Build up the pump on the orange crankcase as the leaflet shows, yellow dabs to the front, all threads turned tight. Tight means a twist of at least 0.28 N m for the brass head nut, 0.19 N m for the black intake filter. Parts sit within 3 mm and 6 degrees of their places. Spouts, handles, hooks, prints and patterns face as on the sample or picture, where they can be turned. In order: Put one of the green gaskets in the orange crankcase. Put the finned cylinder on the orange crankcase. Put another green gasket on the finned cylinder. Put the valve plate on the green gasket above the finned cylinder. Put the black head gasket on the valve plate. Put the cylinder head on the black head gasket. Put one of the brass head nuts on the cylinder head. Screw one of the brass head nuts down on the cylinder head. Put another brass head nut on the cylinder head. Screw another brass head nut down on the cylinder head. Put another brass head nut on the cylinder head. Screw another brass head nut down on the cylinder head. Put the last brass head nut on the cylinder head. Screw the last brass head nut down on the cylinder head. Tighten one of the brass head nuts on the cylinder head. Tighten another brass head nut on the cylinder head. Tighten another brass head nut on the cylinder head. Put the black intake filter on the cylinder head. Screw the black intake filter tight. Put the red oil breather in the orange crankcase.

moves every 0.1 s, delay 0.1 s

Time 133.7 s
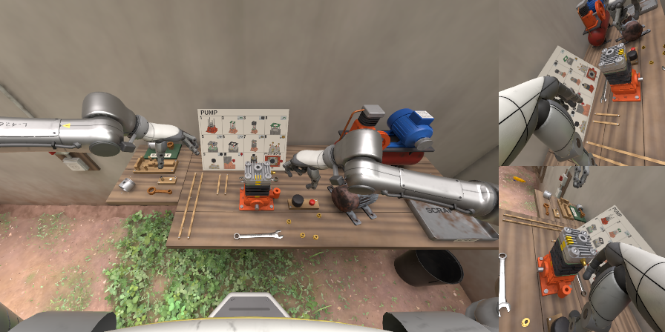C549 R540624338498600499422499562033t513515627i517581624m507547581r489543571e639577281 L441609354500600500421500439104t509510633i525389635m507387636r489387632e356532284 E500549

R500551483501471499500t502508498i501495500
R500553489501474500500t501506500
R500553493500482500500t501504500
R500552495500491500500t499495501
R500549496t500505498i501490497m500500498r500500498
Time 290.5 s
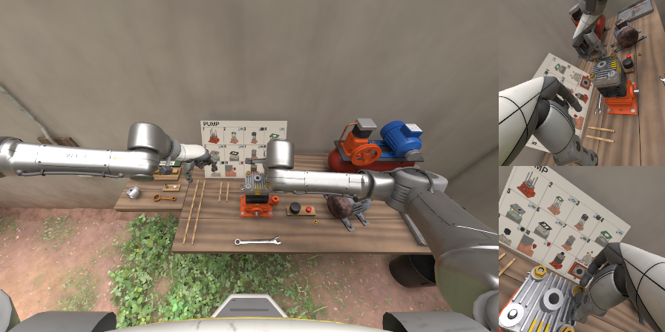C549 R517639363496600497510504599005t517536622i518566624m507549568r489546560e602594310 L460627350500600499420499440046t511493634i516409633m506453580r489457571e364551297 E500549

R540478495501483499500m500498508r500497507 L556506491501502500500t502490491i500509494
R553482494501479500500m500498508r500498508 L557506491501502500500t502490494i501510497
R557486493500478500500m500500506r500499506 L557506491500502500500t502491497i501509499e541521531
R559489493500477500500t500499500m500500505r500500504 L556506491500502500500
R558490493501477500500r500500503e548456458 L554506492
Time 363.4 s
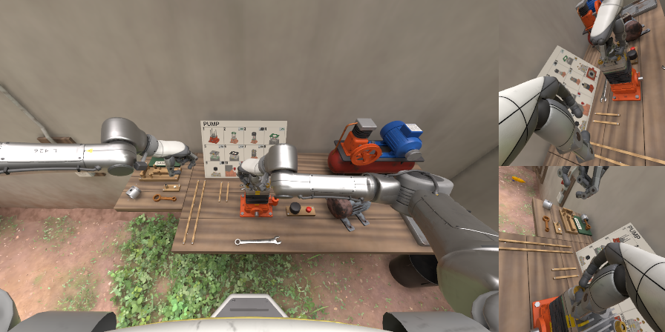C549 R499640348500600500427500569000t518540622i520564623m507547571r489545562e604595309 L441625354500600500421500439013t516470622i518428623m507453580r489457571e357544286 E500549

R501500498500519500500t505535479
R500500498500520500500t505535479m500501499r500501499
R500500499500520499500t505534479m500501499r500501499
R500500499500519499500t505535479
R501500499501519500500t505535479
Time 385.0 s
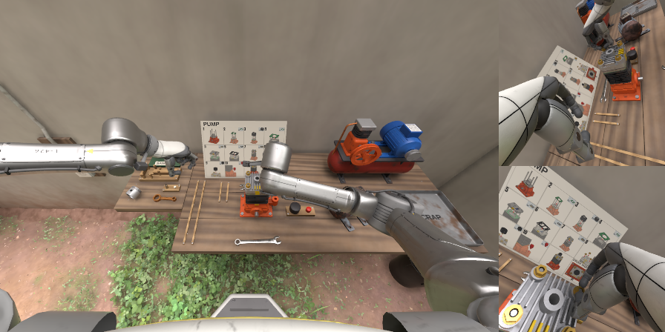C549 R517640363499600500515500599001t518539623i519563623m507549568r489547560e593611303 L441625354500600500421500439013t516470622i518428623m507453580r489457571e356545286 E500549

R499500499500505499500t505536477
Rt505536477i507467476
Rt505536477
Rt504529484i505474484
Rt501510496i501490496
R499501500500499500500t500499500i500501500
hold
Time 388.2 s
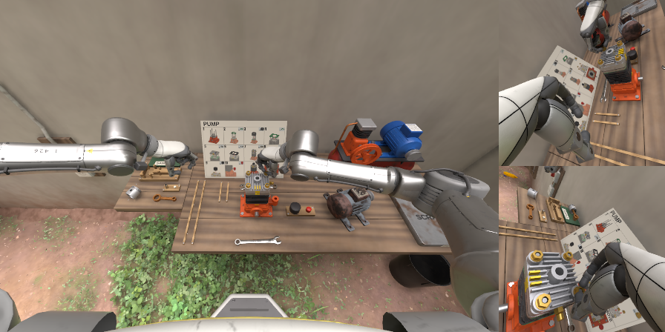C549 R517640363500600500428500569001t518538622i519563622m507547579r489544570e614590305 L441625354500600500421500439013t516470622i518428623m507453580r489457571e356544286 E500549

R500500499500502500500t505536479i508469477m500500497r500500497
R500500499500505500500t504536479m500500497r500500497
R500500499500509500500t504536479m500500497r500500497
R500500499500514500500t504536479i507468477m500500497r500501497
R500500499500517500500t504536479m500500497r500501497
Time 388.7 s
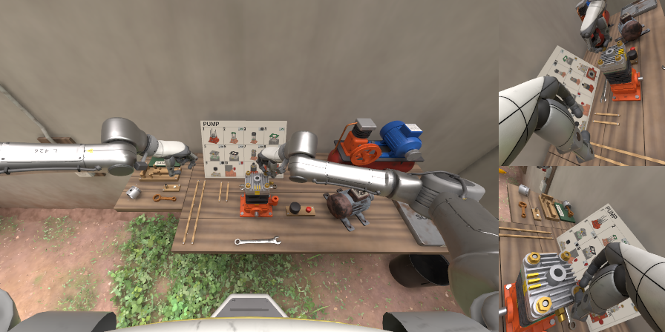C549 R517640363500600500433500575001t518538622i519563622m507547574r489544565e613592304 L441625354500600500421500439013t516470622i518428623m507453580r489457571e356544286 E500549

R500501499501519500500t504536479m500500497r500501497
R500501499500519500500t505535479m500500497
R500501499500520500500t505535479m500501497r500501498
R499501499500520500500t505535479e485512502
R499501499500520500500t505535479r500502499
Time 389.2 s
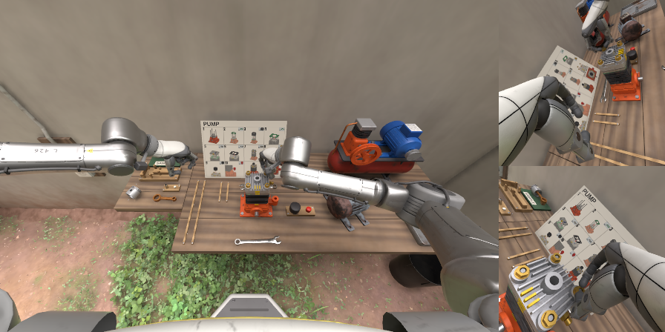C549 R517640364499600500461500592001t518539622i520563623m507548569r489545561e608600303 L441625354500600500421500439013t516470622i518428623m507453580r489457571e356545286 E500549

R499501499500519500500t505535479
R499501499500519499500t505535479
R499501499500519499500t505535479
R499501499500520500500t505535479
R499501499500520500500t505535479
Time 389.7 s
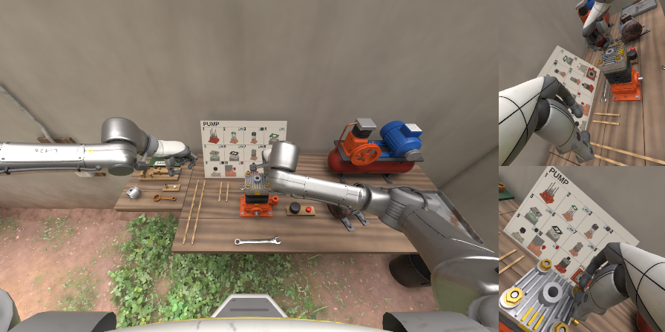C549 R517640363500600500494500600001t518539622i520563623m507548568r489547560e599606303 L441625354500600500421500439013t516470622i518428623m507453580r489457571e356544286 E500549

R499501499499520500500t505535479
R500501499499518500500t505535479
R500501499500512500500t505535479
Rt505535479e494499503
Rt505535479
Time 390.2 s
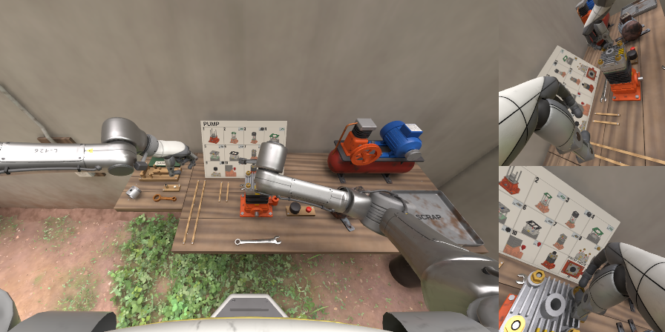C549 R517640363499600500525500597001t518539622i520563623m507548568r489547560e590611304 L441625354500600500421500439013t516470622i518428623m507453580r489457571e357544286 E500549

Rt505535478
Rt503528486i504474484
Rt501510496i501490496
Rt500499500i500501500
hold
R500501499499498499500t500499500i500502500
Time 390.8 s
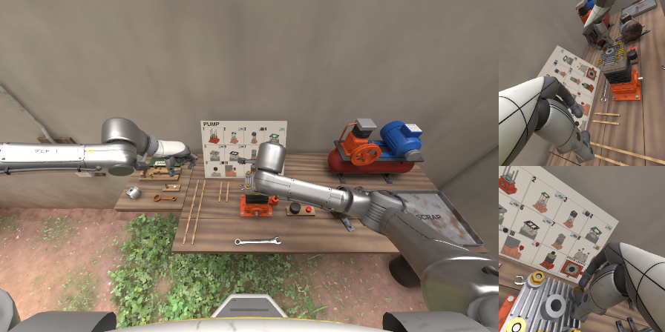C549 R517640363499600500526500597002t518538622i520564623m507548568r489547560e590611304 L441625354500600500421500439013t516470622i518428623m507453580r489457571e357545286 E500549

R500498499500495499500t500499500
R501495499500490500500t500497500i500503500
R501495499500476500500t499494500i499505500m500499504r500499503
R502497500500461500500m500499506r500497506
R502500499500452501500i499502500m500500506r500497507e544470497
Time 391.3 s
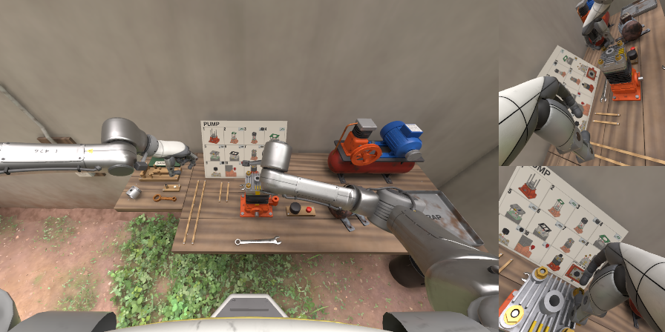C549 R517639363501600500502500600009t517533622i519569623m507548570r489546562e595608304 L441625353500600500421500439013t516470622i518428623m507453580r489457571e357545286 E500549

R502501499500450501500t500499500m500500507r500498507
R501500499500450501500i499500500m499500506
R501500500499450501500m499499505r500500503
R501500500499450501500
R501500500499453502500m500500501r500500501
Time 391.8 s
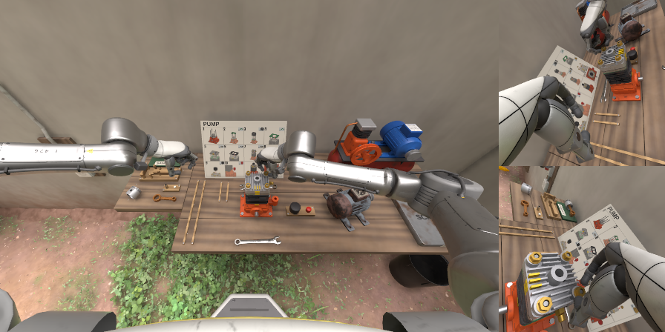C549 R516640363502600500425501566011t517531622i518570623m506547579r489544570e612591305 L441625354500600500421500439013t516470622i518428623m507453580r489457571e356545286 E500549

R501499500500470502500
R501498500500488502500
hold
hold
R501499499500507500500t500502500i500499500
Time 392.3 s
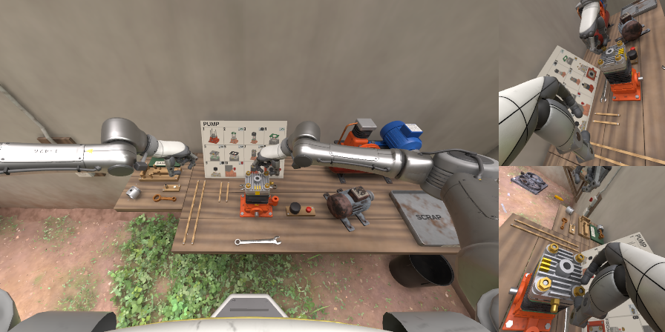C549 R517640363500600500406500535011t517531622i518570623m507547580r489543571e615579309 L441625353500600500421500439013t516470622i518428623m507453580r489457571e356544286 E500549

R500500499500513500500t501505500i500496500
R500500499500517500500
R501499499500516500500t501505500i501496500
R501500498500510500500t501505500i501496500
Rt501505500i501496500
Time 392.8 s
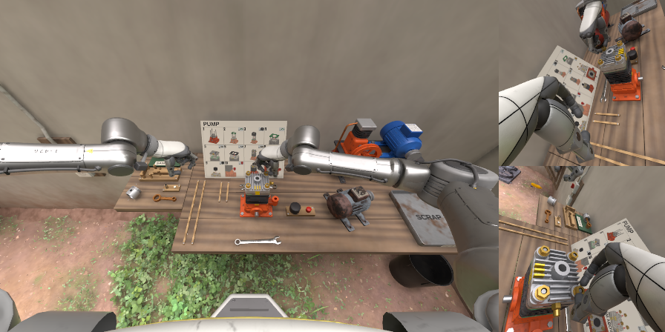C549 R517640364500600499417500555004t517537622i519566623m507547580r489543571e615584307 L441625353500600500421500439013t516470622i518428623m507453580r489457571e356545286 E500549

R500500499501501500500t500501500i499500500
R500500499500502500500t501514494i502487493m500500499r500500499
R500500499500506500500t503527486i505475484m500500497r500500497
R500499499500509500500t505536479i508468476m500500496
R500499498500514500500t505536479i507469478r500500497
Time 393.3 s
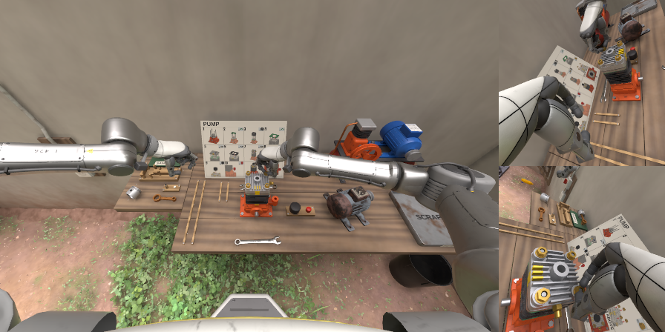C549 R517640363500600500421500561000t518538622i519563622m507547578r489544569e614586306 L441625354500600500421500439013t516470622i518428623m507453580r489457571e356545286 E500549

R500499498500518500500t505537478i507469477m500500497r500500497
R500500498501520500500t505537478m500500497r500500497
R500500498501520500500t505536478m500500497r500500497
R500500499500521500500t505536478m500500497r500501497
R499500499500521500500t505536478i507468476m500500497r500501497
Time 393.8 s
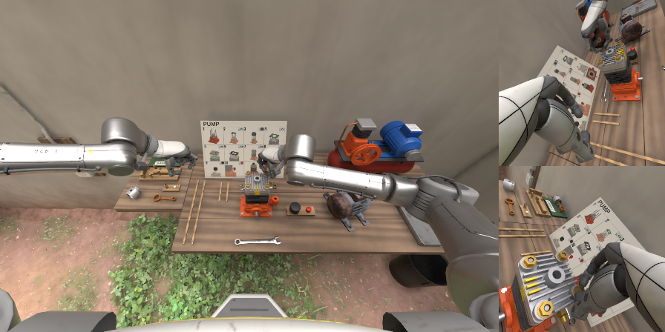C549 R517640363500600500443500582000t518539622i520564623m507547573r489544564e612594303 L441625354500600500421500439013t516470622i518428623m507453580r489457571e356545286 E500549

R499500499500521500500t505536478m500500497r500501497e486514501
R500500499500521500500t505536478m500501497r500501498
R500500499500521500500t505536478
R500500499500521500500t505536478m500501498r500502499
R499500499500521500500t505536478m500501499
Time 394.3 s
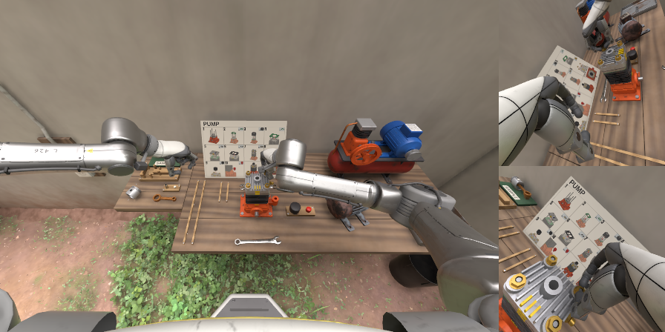C549 R517640363500600500475500597001t518539622i520564623m507548568r489545561e606601303 L441625354500600500421500439013t516470622i518428623m507453580r489457571e356544286 E500549

R500500499500522500500t505536478
R500500499500522499500t505536478
R500500500500522499500t505536478
R500500500500522500500t505536478e477509504
R501501500500520500500t505536478
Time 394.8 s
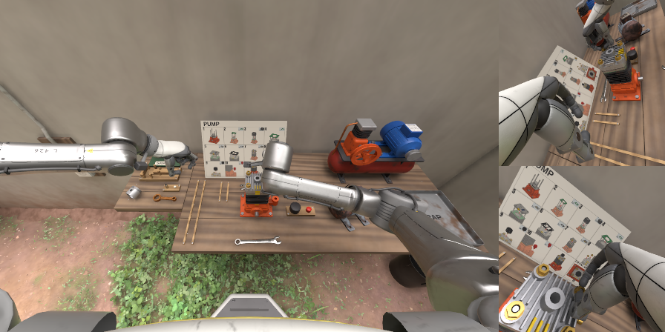C549 R517640363500600500510500599002t518539623i520565623m507549568r489547560e596608304 L441625354500600500421500439013t516470622i518428623m507453580r489457571e357545286 E500549

R502501500500514499500t505536478
Rt505537477
Rt506537477
Rt506537477
Rt504529484i505473483
Rt501511496i501490496
R503501499500500500500t500499500i500501500
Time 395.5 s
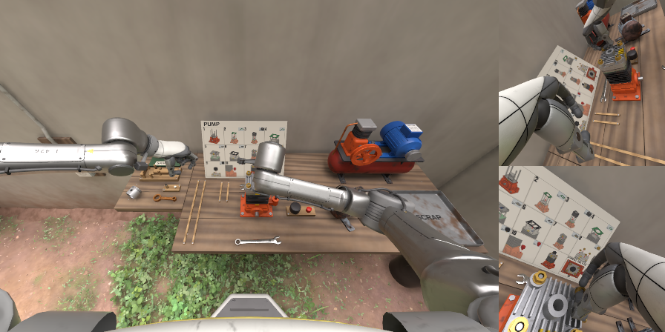C549 R516640363500600500525500597002t518539623i520565623m507549568r489547560e590610305 L441625354500600500421500439013t516470622i518428623m507453580r489457571e357545286 E500549

R503501499
Rt500499500i500502500
R502499499500497500500t500499500i500502500
R501498499500491500500t500497500i500504500
R501498500500475500500t499493499i499505500m500499504r500499503
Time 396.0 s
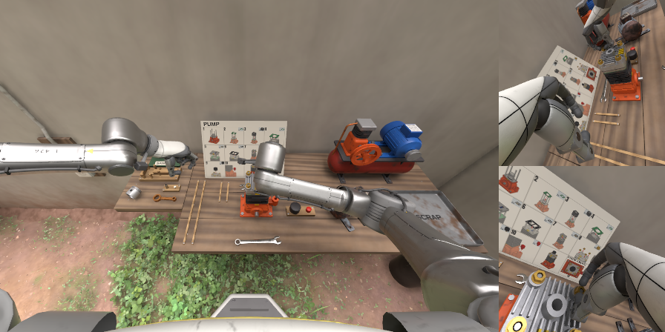C549 R517640363500600500523500597005t517537623i520567624m507549568r489547560e591610304 L441625354500600500421500439013t516470622i518428623m507453580r489457571e357545286 E500549

R502499500500464501500m500498507r500497506e537478498
R503500499500472501500t500497500i499501500m500498508r500497507
R502499498i499499500m500500507r500498507
R500499498500497501500t500501500m500500505
Rm500500504r500500503
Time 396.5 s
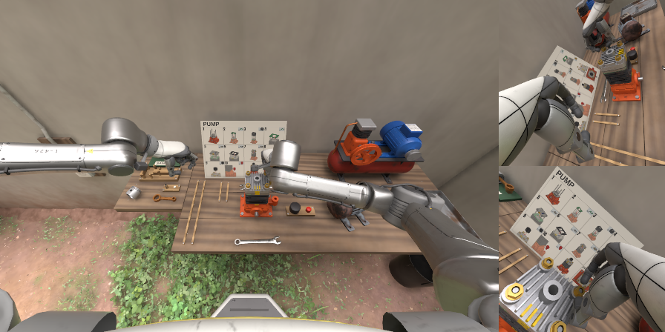C549 R516640363500600500485501599012t516531622i518571623m507547576r489543568e601604304 L441625354500600500421500439013t516470622i518428623m507453580r489457571e356545286 E500549

Rm500500502
R501499499501499500500t500502500i500498500r500500501
R501500499501494500500t501505500i500495500
R501500499500489500500
R501500500500486500500t501505500i501495500
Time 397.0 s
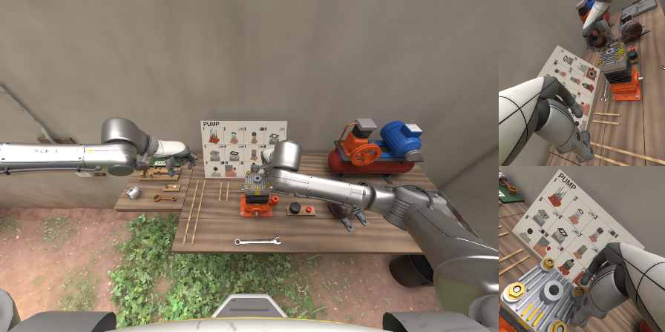C549 R517640363500600500481500598008t517533622i518569624m507547580r489543571e603603303 L441625354500600500421500439013t516470622i518428623m507453580r489457571e357545286 E500549

R501500499500486500500t501505500i501495500
R501500499500491500500t500502500i500495500
R501499499t501506498i501494497
R501500499500500501500t502520491i504480488m500500498r500500498
R501500499500502501500t504532483i507470478m500500496r500500497
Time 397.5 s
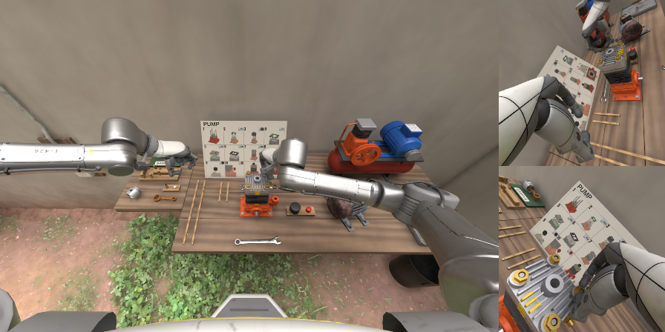C549 R517640363501600500464500593002t517537622i518564624m507547580r489543571e607600303 L441625354500600500421500439013t516470622i518428623m507453580r489457571e357545286 E500549

R501499499500505500500t505537479i508468475r500500497
R501499499500509500500t505537479m500500497r500500497
R501499499500512500500t505537479m500500497r500500497
R500500499500513500500t505536479m500500497r500500497
R500500499501513500500t505536478m500500497r500500497
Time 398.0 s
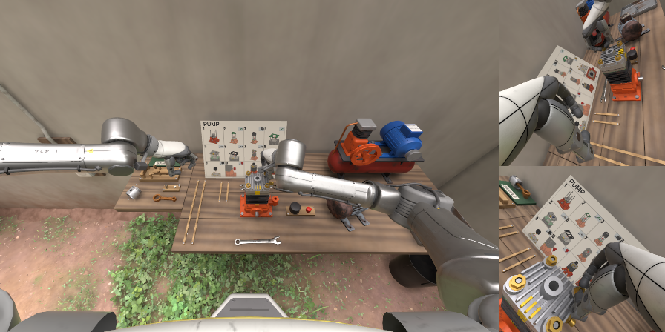C549 R517640363500600500474500597000t518538623i519563623m507547575r489543566e604602303 L441625354500600500421500439013t516470622i518428623m507453580r489457571e357545286 E500549

R500500499501513500500t505536478m500500497r500501497
R501500499500513500500t505536478m500500497r500501497e488506503
R501500499500514500500t505536478i507467475m500500497
R501500499500514500500t505536478m500501498r500501498
R501500499500514500500t505536478m500501498
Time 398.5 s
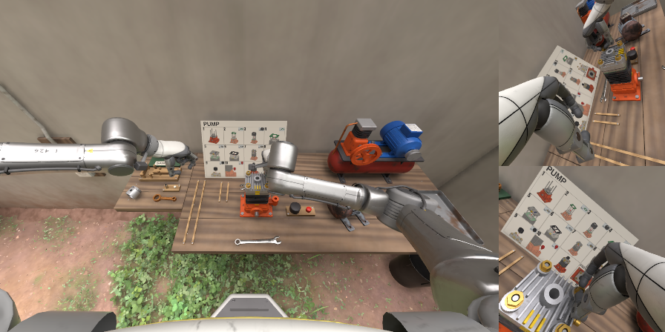C549 R517640363500600500496500600001t518538622i520564623m507547570r489544562e599606304 L441625354500600500421500439013t516470622i518428623m507453580r489457571e357545286 E500549

R501500499500514500500t505536479m500502499r500502499
R501501499500515500500t505536478m500501499
R502501499500515500500t505536478
R502501499500514500500t505536478
R502501499500509499500t505536477
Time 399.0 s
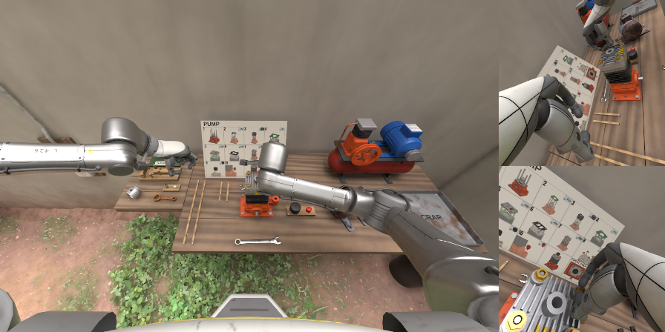C549 R516640363499600500520500598002t518538623i520564624m507549568r489547560e592610304 L441625354500600500421500439013t516470622i518428623m507453580r489457571e357544286 E500549

Rt505537477e496499503
Rt505536477
Rt505536477
Rt504529484i504473482
Rt501511496i501490495
Rt500499500i500501500
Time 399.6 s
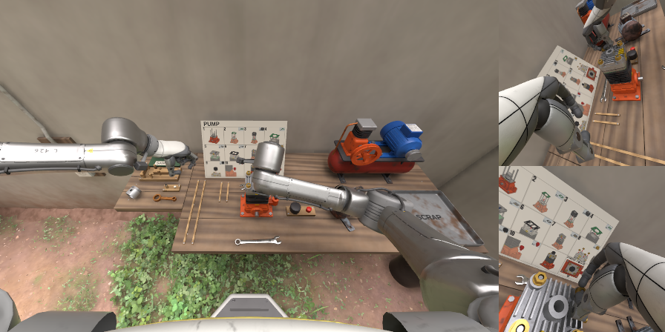C549 R516640363500600500527500596002t518538623i520564624m507549568r489547560e590610305 L441625354500600500421500439013t516470622i518428623m507453580r489457571e357544286 E500549

R503501499500500500500
R503501499500499500500t500499500i500502500
R503499499500496500500t500498500
R502497499500491500500t500497500i500504500
R501498499500480501500t499493500i499506500m500499504r500499503
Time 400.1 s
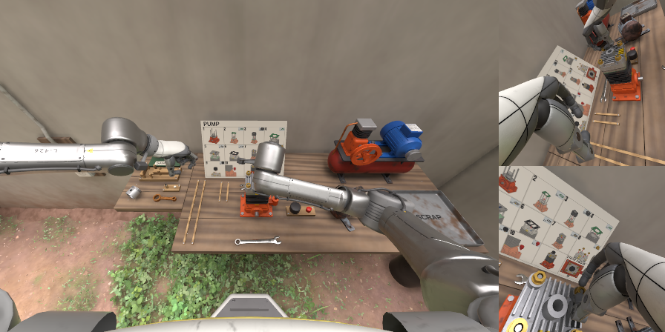C549 R517640363500600500525500597005t517536623i520566624m507549568r489547560e590610305 L441625354500600500421500439013t516470622i518428623m507453580r489457571e357544286 E500549

R501499499500471501500t499494499i498505500m500499506r500498506
R502500499500477501500t500497499i498501500m500500506r500497507
Rt500501500m500500507r500498507
Rm500500506
Rt500501500m500499505r500500503
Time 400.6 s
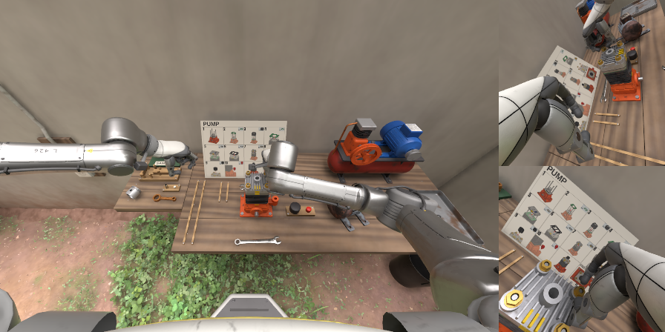C549 R516640363500600500493500600012t516530622i518570624m507548575r490543568e599606303 L441625354500600500421500439013t516470622i518428623m507453580r489457571e356544286 E500549

R500499499500499500500t500502500i500498500e502496502
R501499499501493500500t501505500i500495500
R501499499501486500500t501505500
R502500499500483500500t501505500i501495500
R501499499500482500500t501505500i501495500
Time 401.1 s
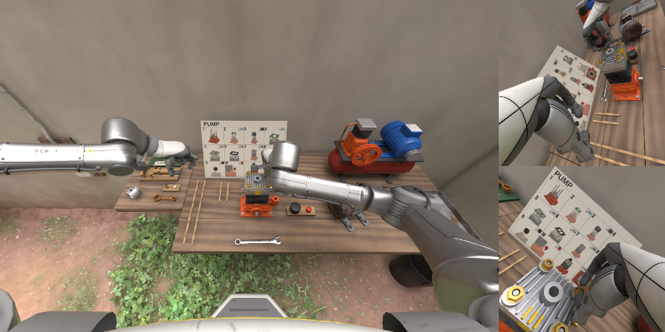C549 R517640363500600500483500599005t517535623i518566624m507547580r489543571e602604303 L441625354500600500421500439013t516470622i518428623m507453580r489457571e357545286 E500549

R501499499500482500500t500501500i500495500
R501499499500483501500t501508497i501493496
R501500499500483501500t502522490i504480487m500500497r500500497
R501500499500482501500t504534482i507470477
R501500499500482500500t505537478i507469476m500500496r500500497
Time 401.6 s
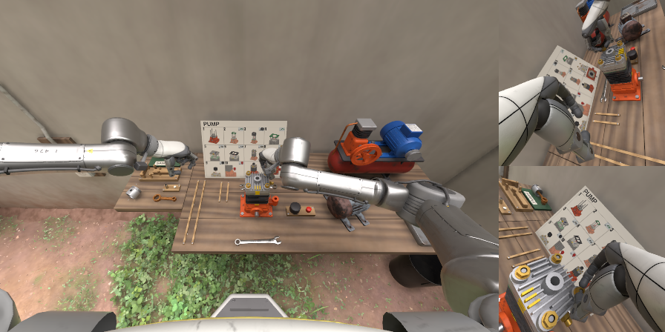C549 R517640363500600500454500589001t517537622i519563623m507547579r489543570e609598303 L441625354500600500421500439013t516470622i518428623m507453580r489457571e357545286 E500549

R501500499500482500500t505538477i507468476m500500497r500500497
R501501500500482500500t505538477m500500497r500500497e508481506
R500501500500482500500t505537478m500500497r500500497
R500501500500482500500t505537478m500500497r500501497
R499501500500483500500t505536478i508466475m500500497r500501497
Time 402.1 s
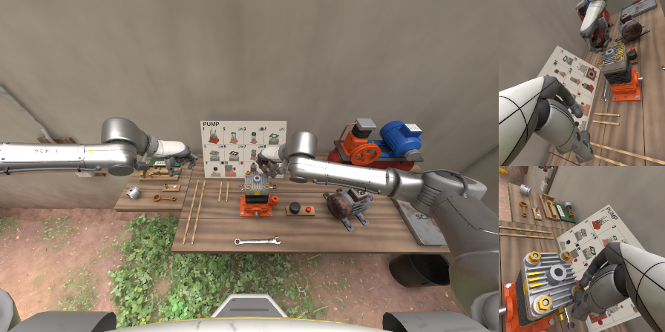C549 R517640364500600501429500570001t518539623i519564623m507547574r490544565e613589305 L441625354500600500421500439013t516470622i518428623m507453580r489457571e356545286 E500549

R499501499500489500500t505536478m500500497r500501497
Rt505536479m500500497
R499502498499500500500t505535479m500501498r500501498
R498502498499502500500t504535479m500501498
R498502498500505500500t504535479m500502499r499502499
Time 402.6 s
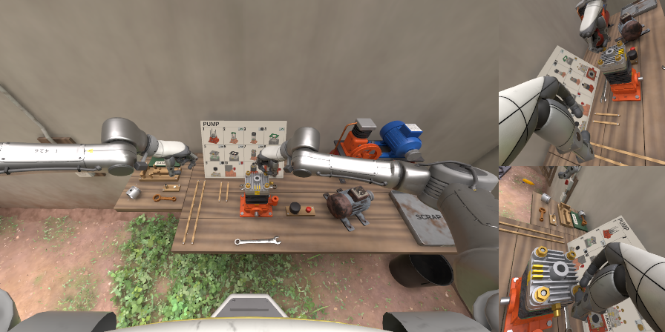C549 R517640364500600501419500559000t518539622i519565623m507547569r489545561e615585306 L441625354500600500421500439013t516470622i518428623m507453580r489457571e356545286 E500549

R498502498500509500500t505536479
R498502498500512500500t505536479
R498502498500513500500t505536478
R498502498500513500500t505536478
R498502498500513500500t505536478
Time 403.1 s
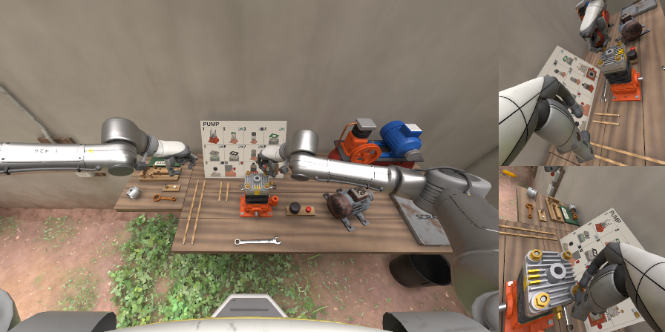C549 R517640364500600501428500570001t518539623i519564623m507549568r489547560e614589305 L441625354500600500421500439013t516470622i518428623m507453580r489457571e356545286 E500549

R498502497499513501500t505536478
R497502497499514501500t505536478i508467476
R497502497500514500500t505536478
R496502497500512500500t505536478
R496502497500508500500t505536478
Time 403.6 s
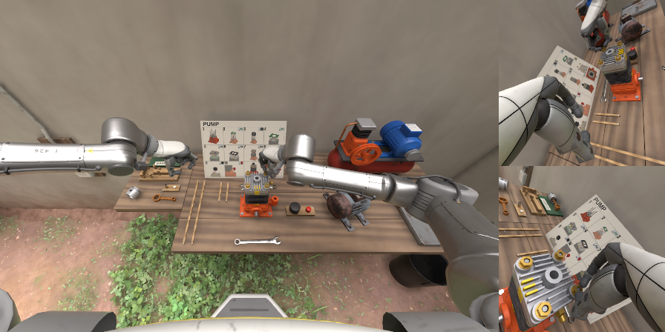C549 R517640364500600501446499584001t518539623i519563623m507549568r489547560e611595303 L441625354500600500421500439013t516470622i518428623m507453580r489457571e356544286 E500549

Rt505535478
Rt505535478
Rt505535478
Rt503528485i506474484
Rt501510496i502490496
Rt500499500i500501500
hold
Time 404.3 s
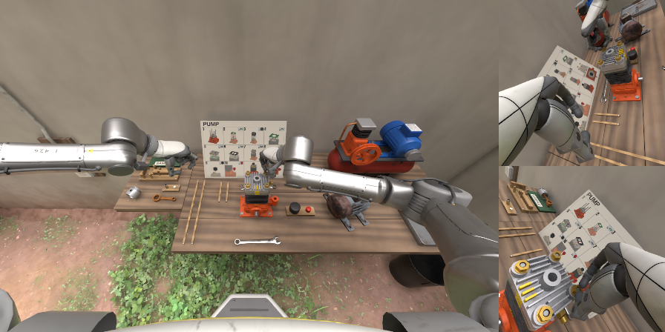C549 R517640364500600501451499587001t518539623i519563623m507549568r489547560e610597303 L441625354500600500421500439013t516470622i518428623m507453580r489457571e356545286 E500549

R496502497499499500500t500499500i500502500
R498500498500496500500i500501500
R500498499500492500500t500498500i500503500
R501498499500480500500t499494499i499506500m500499503r500499503
R501499500500471500500t499493499m500498507r501497507
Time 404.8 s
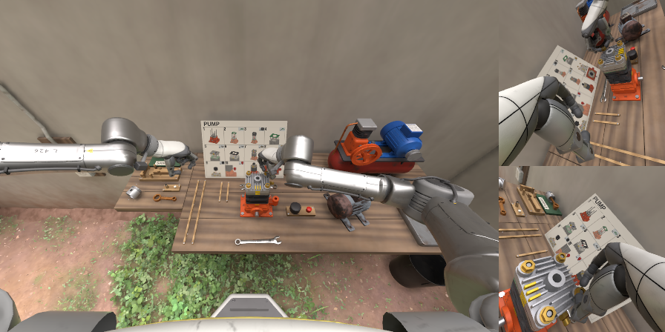C549 R516640363500600500444500583006t517536623i519566623m507549568r489547560e611596303 L441625354500600500421500439013t516470622i518428623m507453580r489457571e357544286 E500549

R502500500500478501500t499496500i499503501m500498508r501497507e509476507
R501499500500490501500i500500501m500499508r500498507
Rt500501500
R501499499500500500500m500500503r500500503
hold
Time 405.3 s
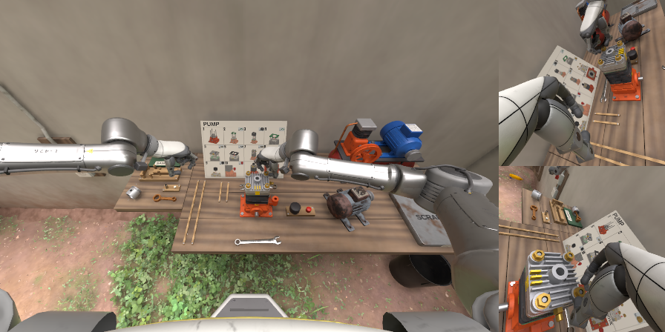C549 R516640363500600500424500566011t516531622i518570624m507547579r489543570e614587306 L441625353500600500421500439013t516470622i518428623m507453580r489457571e357545286 E500549

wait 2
R501500498
R501500498
hold
Rm499500501
hold
R501495499500499500500t500498500i500503500
R501488499500496500500
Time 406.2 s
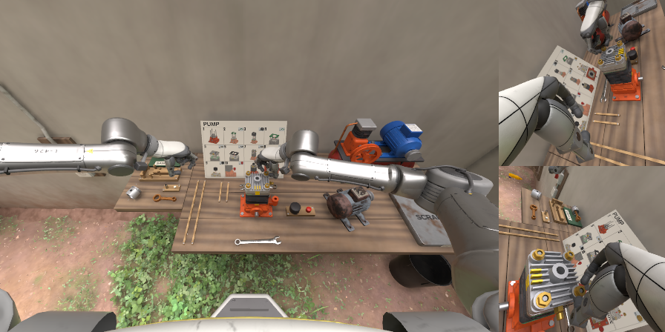C549 R517640363500600500425500566011t516531622i518570624m506546580r489544571e614588305 L441625353500600500421500439013t516470622i518428623m507453580r489457571e356545286 E500549

R500483499500488500500
R499485499500478500500t500499500
R496487499500469500500
R494489500500464500500
R491491500500463500500
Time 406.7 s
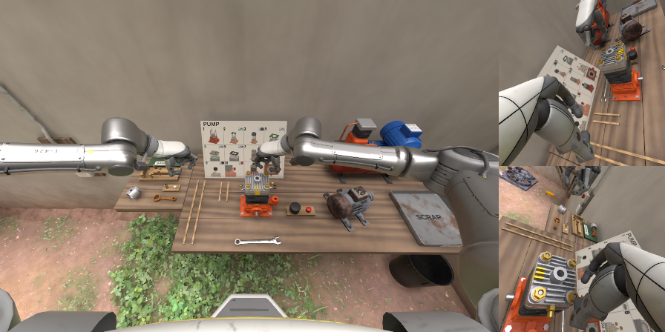C549 R516634363501600501407500536014t516529622i518573624m506547580r489544571e615577310 L441625354500600500421500439013t516470622i518428623m507453580r489457571e356545286 E500549

R488493499499462500500
R487495498499462500500
R486496499499461500500
R486498498499462500500
R486498498499462500500
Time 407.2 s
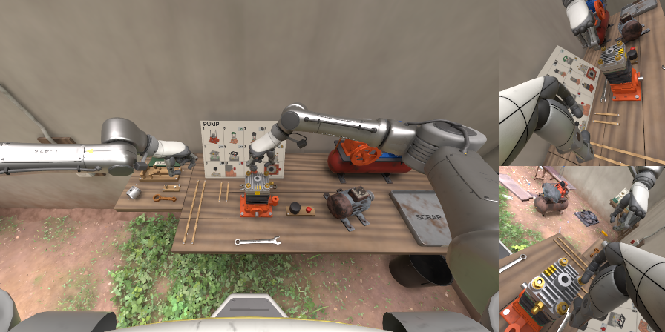C549 R510632363500600501404500471015t516529622i518573624m506547580r489544571e604568320 L441625353500600500421500439013t516470622i518428623m507453580r489457571e356545286 E500549

R487500498500462500500
R487501499500461500500
R487503499500461499500
R487503499500462499500
R489505498500462499500e446496510
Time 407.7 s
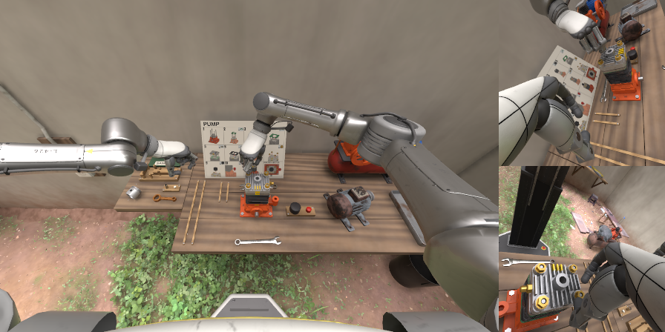C549 R503633363499600500444500417015t516529622i518573624m506547580r489544571e581569329 L441625353500600500421500439013t516470622i518428623m507453580r489457571e357545286 E500549

R490506498500462499500
R492508499501463499500
R495509498501466499500
R498511499501473499500e464495501
R500514499501484499500e474494501
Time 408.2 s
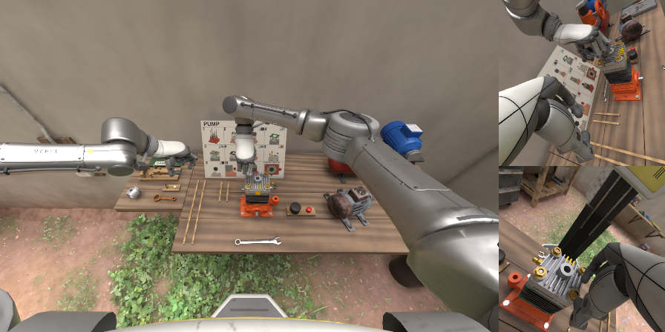C549 R498637363499600500504500400015t516529622i518573624m506547580r489544571e558569332 L441625353500600500421500439013t516470622i518428623m507453580r489457571e357544286 E500549

R501511499501493499500
R502506498
hold
hold
hold
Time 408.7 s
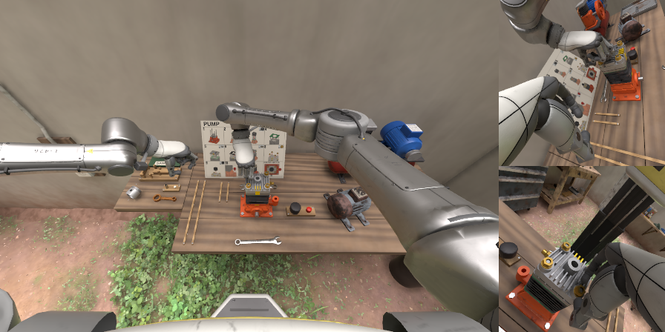C549 R498641363500600500514500401015t516529622i518573624m506547580r489544571e553567332 L441625353500600500421500439013t516470622i518428623m507453580r489457571e357544286 E500549

hold
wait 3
R501498498500503500500t501503500i500496500
R502498498500506500500t501505500i500495500
R502499499500505500500i500495500
Rt501505500i501494499
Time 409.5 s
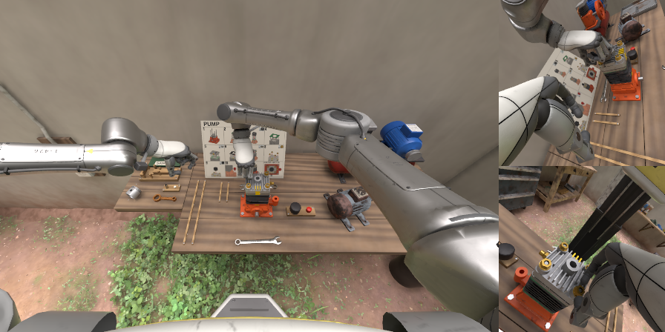C549 R498640363500600500509500400009t517532622i518570624m506546580r489544571e554568332 L441625353500600500421500439013t516470622i518428623m507453580r489457571e357545286 E500549

R501499498500501500500t501504500i501494499
R501499498500502500500t501504500
R501499499500506500500t501504500i500495500
R501499499500509500500t501506498i501494497m500501500
R502499498500514500500t502520492i504480489m501500497r500500498
